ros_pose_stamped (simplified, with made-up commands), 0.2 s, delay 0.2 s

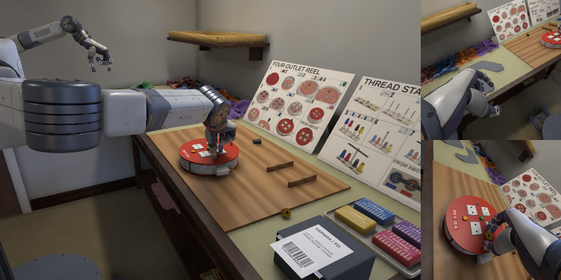R 571 -344 872, 10 10 -99, 71 68 15, 26, tips 15 26 124, 24 67 125, 6 68 125, -10 40 66, -22 39 59. L 422 360 1030, -10 -36 -93, -97 23 2, 27, tips 15 -14 124, 21 -77 125, 6 -34 76, -9 -32 67, -20 -34 61. Base. Camera 162 -966 1225, 49 78 -39, 85 -53 0
right_pose: {position: {x: 0.5710, y: -0.3439, z: 0.8715}, orientation: {x: 0.391, y: 0.917, z: 0.068, w: 0.027}}
right_gripper: {position: 0.0263}
right_thumb: {thumb_x: 0.0155, thumb_y: 0.0261, thumb_z: 0.1243}
right_index: {index_x: 0.0239, index_y: 0.0670, index_z: 0.1251}
right_middle: {middle_x: 0.0061, middle_y: 0.0679, middle_z: 0.1253}
right_ring: {ring_x: -0.0097, ring_y: 0.0400, ring_z: 0.0660}
right_little: {little_x: -0.0216, little_y: 0.0392, little_z: 0.0594}
left_pose: {position: {x: 0.4221, y: 0.3596, z: 1.0300}, orientation: {x: 0.611, y: -0.769, z: 0.112, w: 0.154}}
left_gripper: {position: 0.0270}
left_thumb: {thumb_x: 0.0151, thumb_y: -0.0136, thumb_z: 0.1244}
left_index: {index_x: 0.0214, index_y: -0.0770, index_z: 0.1248}
left_middle: {middle_x: 0.0056, middle_y: -0.0342, middle_z: 0.0763}
left_ring: {ring_x: -0.0094, ring_y: -0.0325, ring_z: 0.0667}
left_little: {little_x: -0.0201, little_y: -0.0341, little_z: 0.0611}
base: {forward: 0.0000, left: 0.0000, turn_left: 0.000}

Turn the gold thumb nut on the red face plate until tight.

right_pose: {position: {x: 0.5716, y: -0.3448, z: 0.8703}, orientation: {x: 0.303, y: 0.950, z: 0.070, w: 0.020}}
right_thumb: {thumb_x: 0.0154, thumb_y: 0.0264, thumb_z: 0.1243}
right_index: {index_x: 0.0234, index_y: 0.0677, index_z: 0.1256}
right_middle: {middle_x: 0.0061, middle_y: 0.0678, middle_z: 0.1253}
right_ring: {ring_x: -0.0098, ring_y: 0.0400, ring_z: 0.0656}
right_little: {little_x: -0.0213, little_y: 0.0392, little_z: 0.0589}
left_pose: {position: {x: 0.4221, y: 0.3596, z: 1.0298}, orientation: {x: 0.611, y: -0.769, z: 0.112, w: 0.155}}
left_gripper: {position: 0.0269}
left_thumb: {thumb_x: 0.0153, thumb_y: -0.0136, thumb_z: 0.1244}
left_index: {index_x: 0.0214, index_y: -0.0768, index_z: 0.1248}
left_middle: {middle_x: 0.0056, middle_y: -0.0339, middle_z: 0.0765}
left_ring: {ring_x: -0.0089, ring_y: -0.0323, ring_z: 0.0672}
left_little: {little_x: -0.0188, little_y: -0.0338, little_z: 0.0617}
